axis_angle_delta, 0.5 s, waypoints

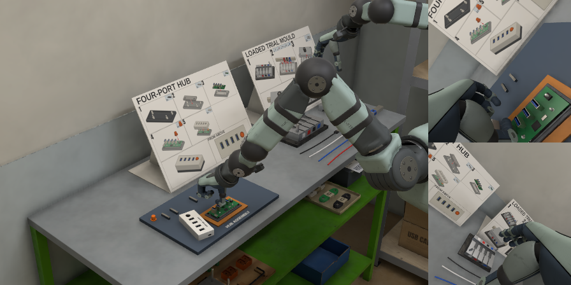R 480 37 343, 0 0 -100, 100 0 0, 81, tips 13 -10 103, 18 89 104, 3 90 105, -11 90 102. L 430 483 49, 6 2 -100, -96 -26 -6, 14, tips 14 -20 90, 14 -58 91, 5 -36 62, -8 -34 55. Camera -632 1223 938, 72 -50 -48, -57 -82 1

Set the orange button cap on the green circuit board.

right position: 0.1 0.2 -0.1
left position: 6.0 16.2 0.0; rotation: -0.36 0.85 -0.39 3.7; gripper: 1.3; thumb: 0.0 -0.1 0.0; index: 0.1 0.0 0.0; middle: 0.0 0.0 0.0; ring: 0.0 0.0 0.1
